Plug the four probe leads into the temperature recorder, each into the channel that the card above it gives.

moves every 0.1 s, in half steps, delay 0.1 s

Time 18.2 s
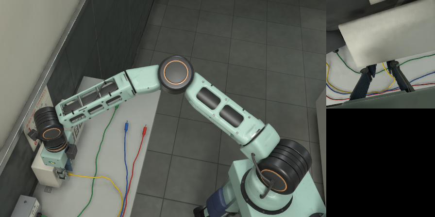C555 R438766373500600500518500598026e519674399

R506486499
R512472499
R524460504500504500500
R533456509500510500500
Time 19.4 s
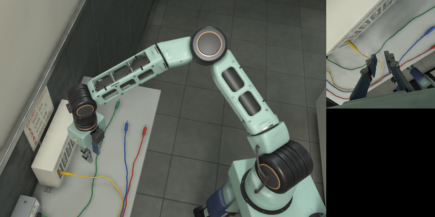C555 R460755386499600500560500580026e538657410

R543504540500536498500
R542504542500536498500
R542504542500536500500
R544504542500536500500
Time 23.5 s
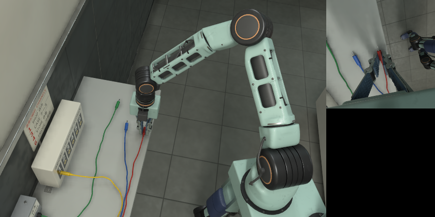C555 R499777423500600500599500483011e566650421

R500478500500498500500
R494464495500492500500
R487458489500480500500
R477462484500470500500
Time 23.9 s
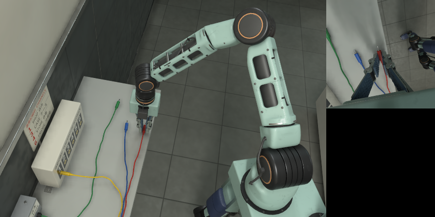C555 R499773423500600500599500486010e568648420

R470472479500464500500
R464484475498462498500
R461492470500460498500
R457496468500460500500
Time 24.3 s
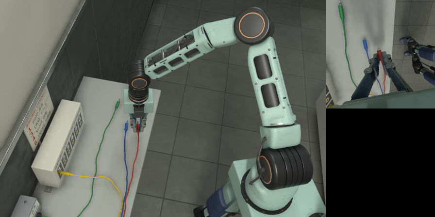C555 R493766419500600500599500511010e566648419

R459498470500462502500
R460500472500462502500
R459500470500460502500
R459500470500462500500
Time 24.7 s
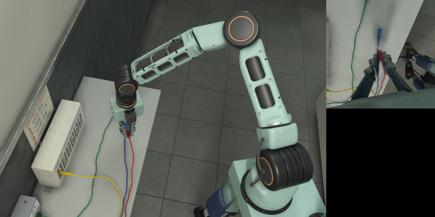C555 R484766412500600500592500540010e560652419

R459500468500462500500
R461500470500462500500
R461500470500462500500
R459498470500462502500
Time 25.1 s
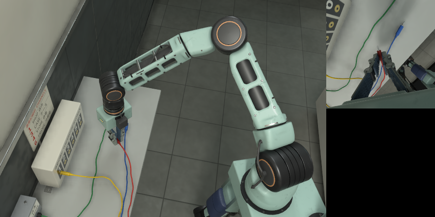C555 R475766405500600500576500565010e552656419

R459498470500462502500
R461500470500462500500
R459500470500462500500
R458500472500462500500
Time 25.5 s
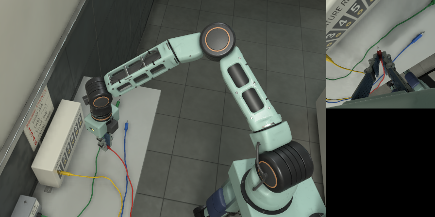C555 R466766399500600500554500584010e545661417

R458500472500462502500
R456502476500464502500
R452502480500468500500
R453502486500478500500
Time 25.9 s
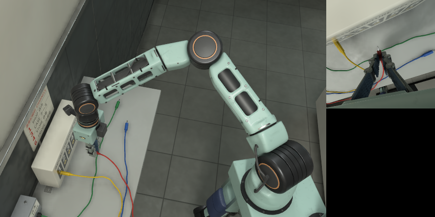C555 R457766393500600500528500596010e537666414

R462502495502490502500
R476502502
hold
R498500502500500500500
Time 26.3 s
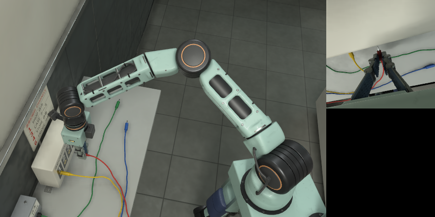C555 R448766392500600500518500598010e530671411

hold
hold
hold
R492500501
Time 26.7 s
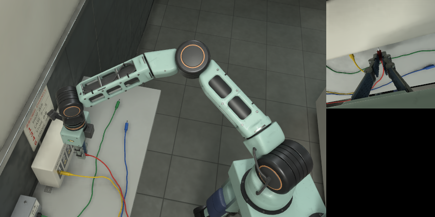C555 R448766392500600500518500598010e530671411

R484500505500502500500
R484500505
R488500503
R488500501
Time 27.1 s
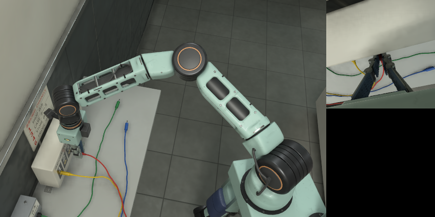C555 R445766393500600500519500598010e528672410

R488500503
R486500503
R484498505
R477498506
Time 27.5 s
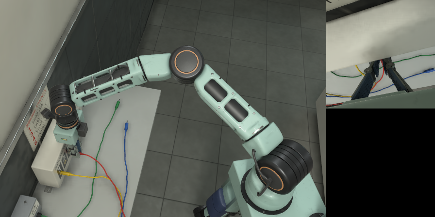C555 R443766393500600500518500598010e526674408

R475498506
R473500506
R475500506
R477500506
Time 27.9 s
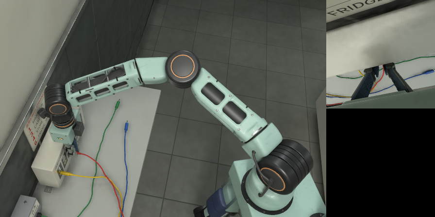C555 R441766393502600500518500598010e524676406

R479500506
R486500505
R494498503
R500498502
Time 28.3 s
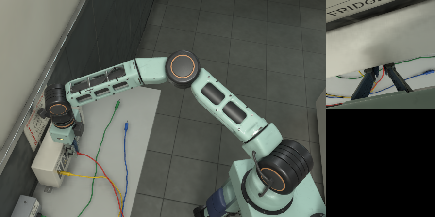C555 R441767393502600500518500598010e524676406

R502498500
R502498500
hold
hold
R502498500500500500515
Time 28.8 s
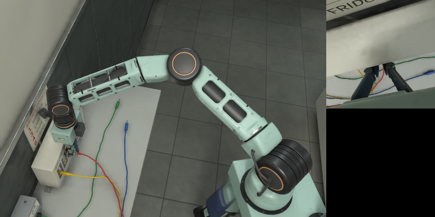C555 R441767393500600500518500598010e525675407

hold
hold
hold
hold
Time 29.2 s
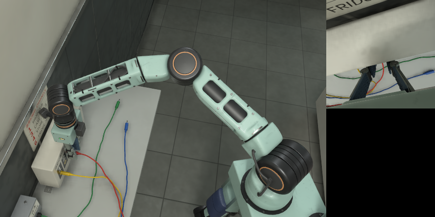C555 R441766393500600500518500598026e525674408

hold
R504492500
R508478499
R518464502500502500500
R530458507500508500500
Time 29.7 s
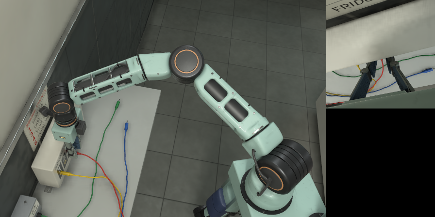C555 R443763393500600500519500598026e526673408

R537460513500518500500
R540472520498528500500
R542486526498534498500
R541494534500536498500
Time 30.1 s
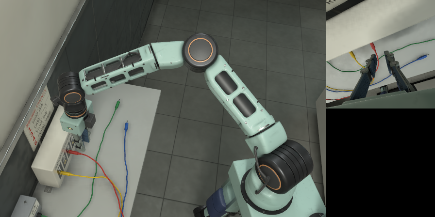C555 R451756396499600500534500594026e534665411

R537498537500538500500
R532500541500538500500
R528502545500538498500
R522502546500536498500
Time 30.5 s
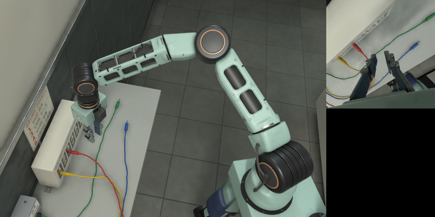C555 R459755405500600500559500581026e542660415

R518502548500536500500
R515502552500536500500
R511504551500536500500
R509504551500538500500
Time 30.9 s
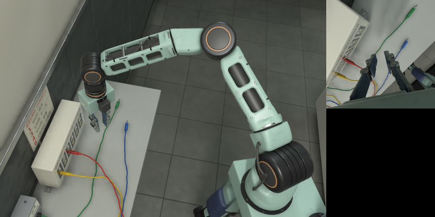C555 R463756416500600500579500561026e546659417

R509504551500538500500
R511504551500536500500
R511504551500536500500
R509504551500536500500
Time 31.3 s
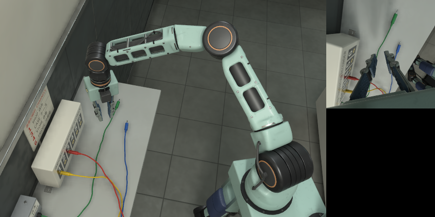C555 R465757427500600500593500537026e548660419

R509506551500536500500
R509506551500538500500
R511506551502538500500
R511506551502536500500
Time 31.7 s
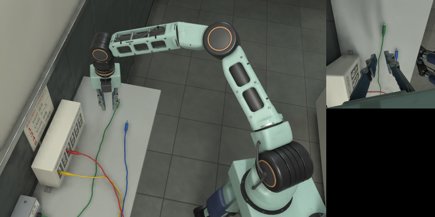C555 R467758438500600499600500509026e549662420

R514510549500536500500
R516514550500536500500
R514514543500528500500
R513514533502516500500
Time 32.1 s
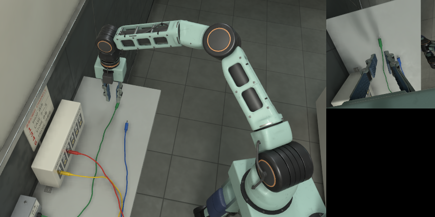C555 R470760449500600499598500482026e550664422

R508512523502506500500
hold
R500502502500500500500
hold
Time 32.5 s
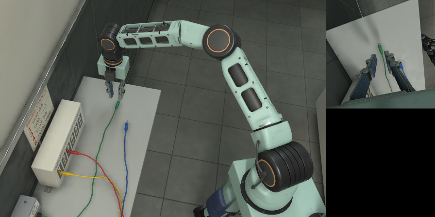C555 R472762453500600500597500477026e551666423

hold
R500510500
R500522500
R500532500
R500536500
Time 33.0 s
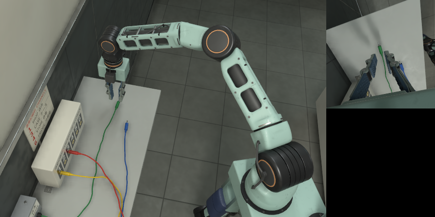C555 R472766453500600500597500478026e550667424

R500538498
R500538498
R500532500
R500526500
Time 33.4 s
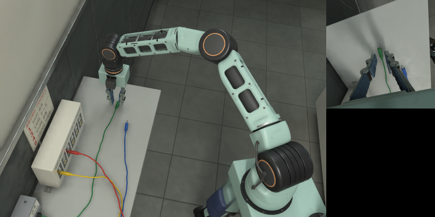C555 R472774453500600500597500478026e549671425

R500518500
R500510502
R500506500
hold
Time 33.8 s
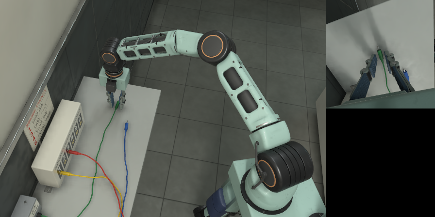C555 R472777453500600500597500478026e549674425

hold
R502500502500500500474
hold
R500500500
hold
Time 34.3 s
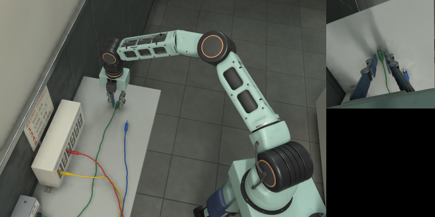C555 R472777453500600500597500478020e549674425

hold
hold
R500498500
R500486500500498500500
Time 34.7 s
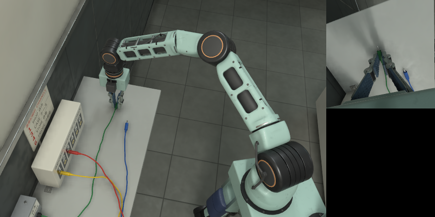C555 R472777453500600500597500478010e548674425

R500472498500496500500
R499462492500488500500
R495460484500476500500
R492466473500468500500
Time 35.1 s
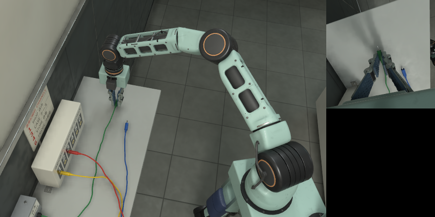C555 R472772452500600500598500482010e550671425

R491476467500464500500
R487486461500464500500
R487492461500464500500
R488496457498464500500
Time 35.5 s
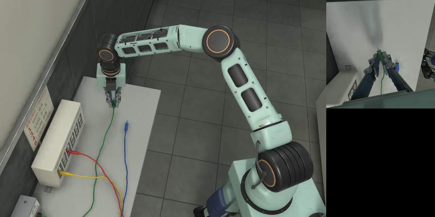C555 R470767445500600500600500508010e550667424

R488498457498464500500
R488500457500462500500
R488500459500464500500
R488498459500464500500
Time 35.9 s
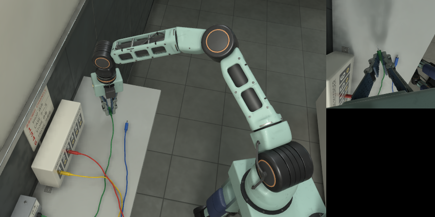C555 R467766436500600500594500535010e549667423

R488500457500464500500
R488500457500464500500
R488500457498462500500
R488500459500464500500
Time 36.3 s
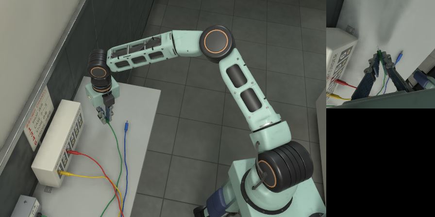C555 R464766426500600500580500559010e547666421

R488498459500464500500
R488498457500464500500
R488500457500464500500
R486500457500464500500
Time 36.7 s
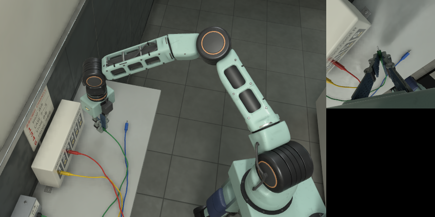C555 R461766417500600500561500579010e545667420

R486500457500464500500
R486500459500464500500
R484500460500464500500
R477502464498468500500
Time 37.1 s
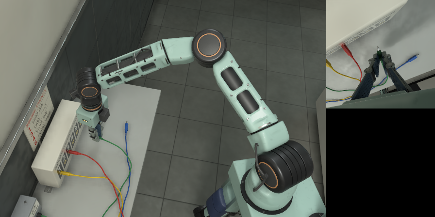C555 R458766408500600500537500593010e541667418

R471502469498476500500
R469502483500486500500
R472502495
R484504501
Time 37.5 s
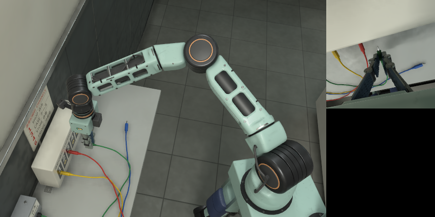C555 R452766402500600500519500598010e535671415

hold
hold
hold
R490498503
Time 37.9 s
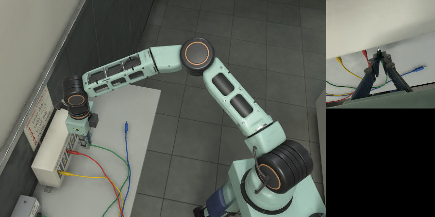C555 R450767402500600500518500598010e534672414

R482498504
R482500502
R486502501
R488500501
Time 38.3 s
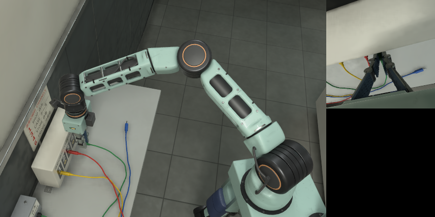C555 R448766402500600500519500598010e532673413

R488500503
R486500503
R484500503
R478500504
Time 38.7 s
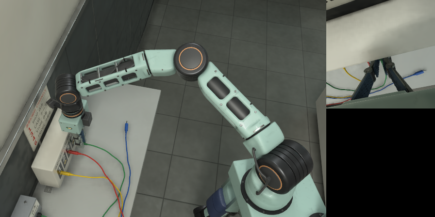C555 R445767403501600500519500598010e529675412

R476500504
R471500505
R471500505
R476500504
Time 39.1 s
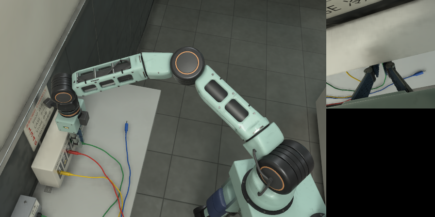C555 R443766403502600499519500598010e527677410

R480500504
R486500503
R494500501
R500500500
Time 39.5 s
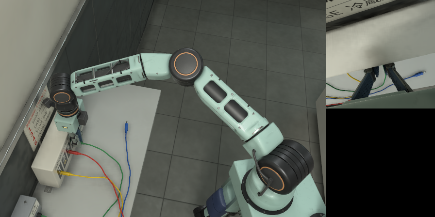C555 R443767403502600499519500598010e526677410

R502498500
R502498500
hold
hold
R502498500500500500515
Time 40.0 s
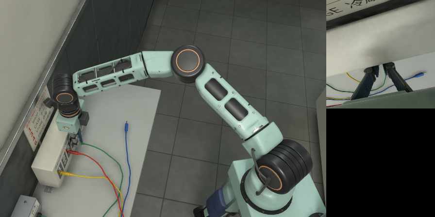C555 R443767403500600500518500598010e528676411

hold
hold
hold
R504492498
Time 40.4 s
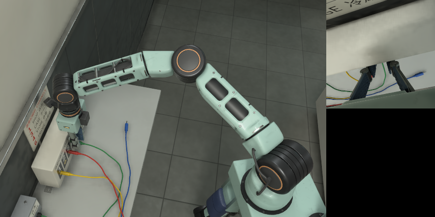C555 R443766403500600500518500598026e528675411

R510478499
R516466499500504500500
R524460500500510500500
R530462503500520500500
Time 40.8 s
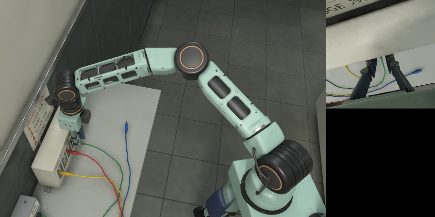C555 R445762403500600500520500598026e531672412

R534472505500530500500
R535484507500536500500
R539492512500538498500
R539496514500536498500
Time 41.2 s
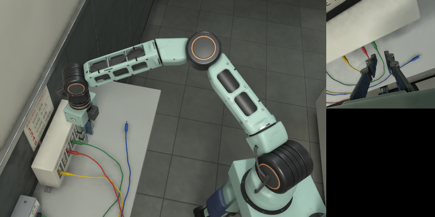C555 R452756404499600500539500592026e538664414

R537500517500536500500
R534502521498538500500
R534504523498538500500
R534504525500536498500
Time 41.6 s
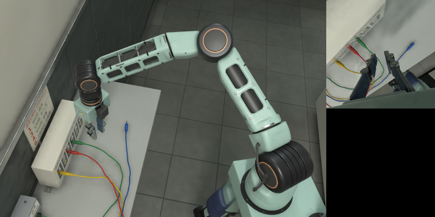C555 R461756407499600500564500577026e544660416

R532504527500536500500
R530504527500538500500
R530506527500538500500
R528506529500536500500
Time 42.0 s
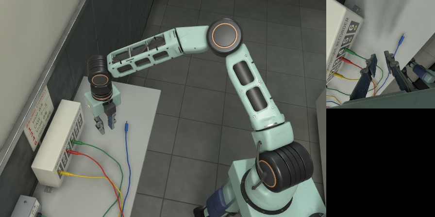C555 R468757413500600500583500556026e550656418

R530508529500536500500
R530508529500538498500
R530508527500538498500
R528510525500536500500
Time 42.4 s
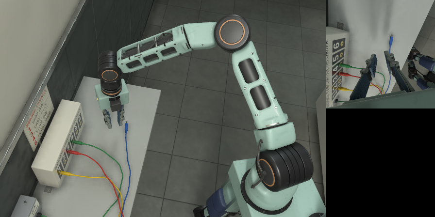C555 R474758419500600500595500531026e555654418

R530514525500536500500
R528514523500532500500
R526514520500522500500
R519510514500512500500
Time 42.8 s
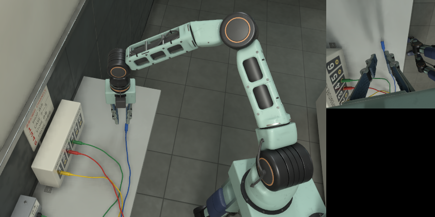C555 R480761424500600500600500505026e559652419

R510504505
hold
R500500500500500500500
hold
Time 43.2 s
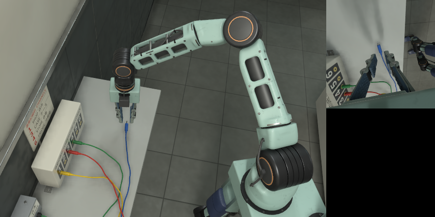C555 R483762426500600500600500499026e561651420

R500506500
R500516502
R498526502
R498534502500498500500
R498538500
